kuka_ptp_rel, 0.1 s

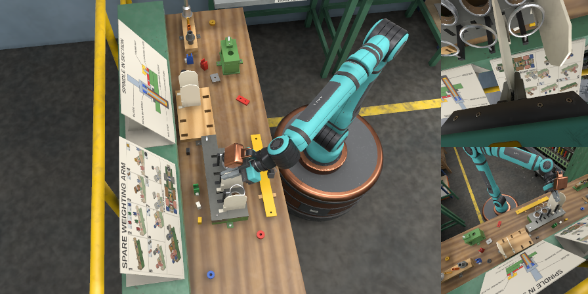R joints -15 -11 112 -51 42 67, 696 48 1036, 75 -34 -57, 41 91 0, 3. Camera 975 458 2227, -24 -38 -89, -85 53 0

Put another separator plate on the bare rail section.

PTP_REL {A1 0.05, A2 0.04, A3 0.14, A4 -0.13, A5 -0.15, A6 0.16}
GRIP(0.0)
